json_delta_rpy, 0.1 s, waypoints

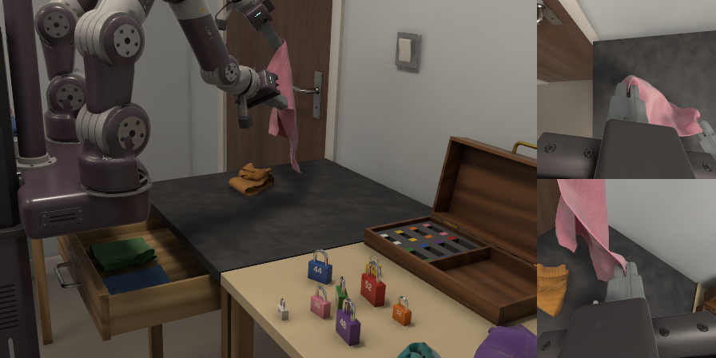R 501 -21 1082, 85 32 -43, 51 -73 46, 2. L 553 109 1207, 64 6 -77, -18 -96 -22, 3. Base. Camera -203 -1276 1363, 45 84 -31, 88 -47 2

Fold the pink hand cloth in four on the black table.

{"right": {"position": {"x": -11.9, "y": -13.5, "z": 10.5}, "rotation": {"roll": -4.0, "pitch": 0.9, "yaw": 1.0}, "grip": 0.00}, "left": {"position": {"x": -15.7, "y": -0.5, "z": -4.8}, "rotation": {"roll": 4.4, "pitch": 1.5, "yaw": -6.9}, "grip": 0.06}, "base": {"forward": 0.7, "left": 0.1, "turn_left": 0.0}}
